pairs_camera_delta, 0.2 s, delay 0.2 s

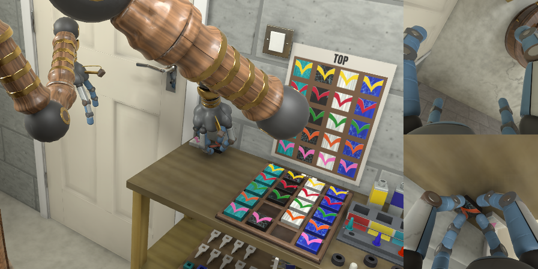R 45 32 1378, 9 73 68, -84 -31 44, 38, tips 0 -28 179, 29 0 179, 0 29 179, -28 0 179. L -465 -87 1447, -10 89 44, 78 34 -52, 195, tips 0 110 179, 110 0 179, 0 -110 179, -110 0 179. Base. Camera 1461, 10 -89 -44

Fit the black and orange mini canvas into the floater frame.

R: position x=-3 y=+2 z=-4 grip=-22 thumb thumb_x=+0 thumb_y=+13 thumb_z=-5 index index_x=-16 index_y=+0 index_z=-7 middle middle_x=+1 middle_y=-17 middle_z=-7 ring ring_x=+18 ring_y=+0 ring_z=-8 | L: position x=+0 y=+0 z=+0 rotation rx=+0.1 ry=+0.0 rz=+0.0 | base forward=+0 left=+0 turn_left=+0.0
